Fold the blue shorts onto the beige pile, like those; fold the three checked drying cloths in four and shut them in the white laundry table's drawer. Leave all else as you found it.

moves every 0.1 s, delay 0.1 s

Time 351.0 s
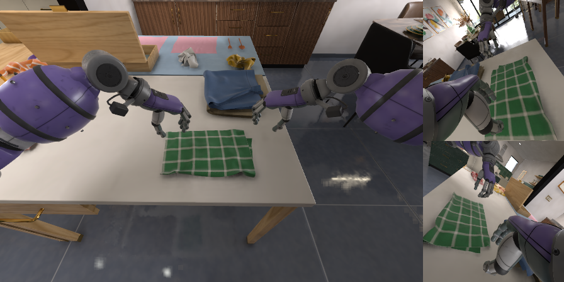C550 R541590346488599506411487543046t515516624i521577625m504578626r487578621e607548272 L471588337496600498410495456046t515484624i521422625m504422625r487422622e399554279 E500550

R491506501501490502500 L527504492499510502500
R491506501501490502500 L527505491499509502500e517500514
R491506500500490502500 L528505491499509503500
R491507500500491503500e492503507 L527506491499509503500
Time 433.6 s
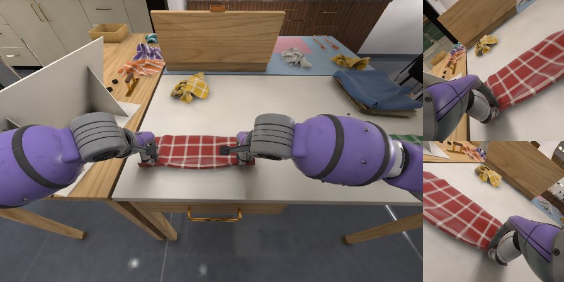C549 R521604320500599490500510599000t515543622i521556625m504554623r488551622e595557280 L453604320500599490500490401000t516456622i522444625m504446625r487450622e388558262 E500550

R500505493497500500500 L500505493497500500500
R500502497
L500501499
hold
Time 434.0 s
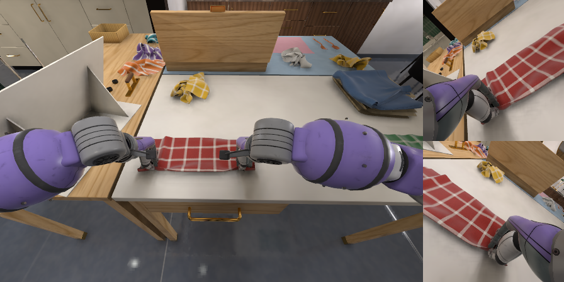C550 R521606317500599487500513599000t515543622i521556625m504554623r488551622e595558280 L453606317500599486500486401000t516457622i522444625m504446625r487450622e388558261 E500550

R500500500
hold
R500500498 L500500498
R500500497 L500500497
R500500495 L500500495
R500500493499500500500 L500500493
R500500491 L500500491
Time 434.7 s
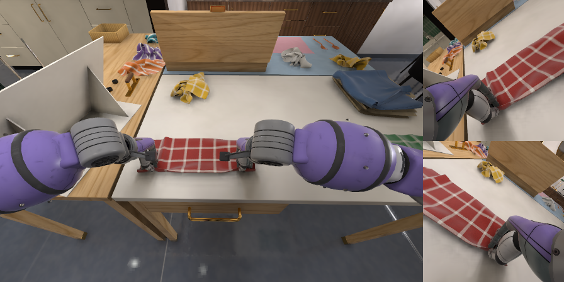C550 R521606316500599487500513599000t515543622i521556625m504554623r488551622e595558279 L453606316500599486500486401000t516456622i522444625m504446625r487450622e387558260 E500550

R500500490 L499500490499500500500
R500500489 L499500490
R500500489 L500500490
R500500489499500500500 L501500490
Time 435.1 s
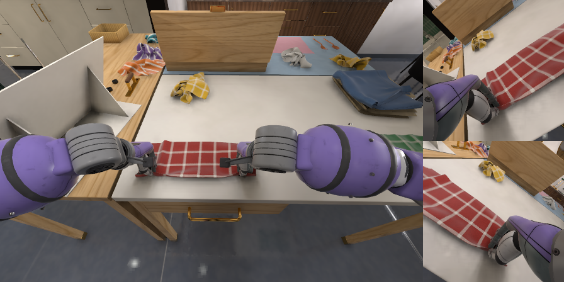C550 R521606312500599486500514599000t515543622i521556625m504554623r488551622e596559278 L453606312500599485500485401000t516456622i522444625m504446625r487450622e386558259 E500550

R500500489 L500500490499500500500
R500500491 L500500491
R500501492 L500500492
R500501494 L500501494
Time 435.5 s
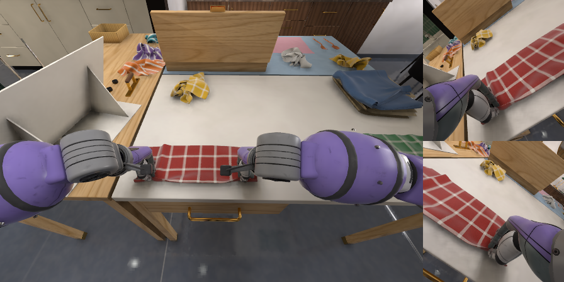C550 R521606308499599485500515599000t515543622i521556625m504554623r488551622e596560277 L453606308500599485500485401000t516456622i522444625m504446625r487450622e385557257 E500550

R500500496 L500501496
L500500498
R500500499
hold
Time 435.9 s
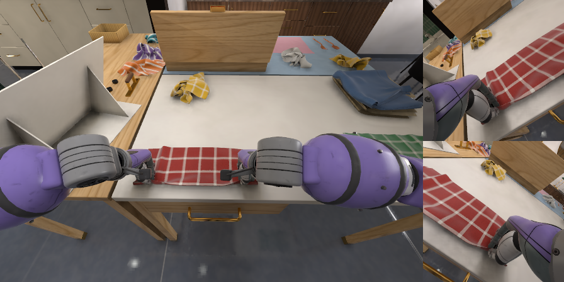C550 R521606306500599485500515599000t515543622i521556625m504554623r488551622e596560277 L453606306500599485500485401000t516456622i522444625m504446625r487450622e385557256 E500550

hold
R500500499 L500500499
L500500498t501489496
R500500498t501506498i500493498m501500501r500501500e500497501 L500500497t501493497i499507497m500502499r500498500
R500500497t500498501i500500499m500504502r500506500 L500500497t500502500i499502499m500498500r500494500
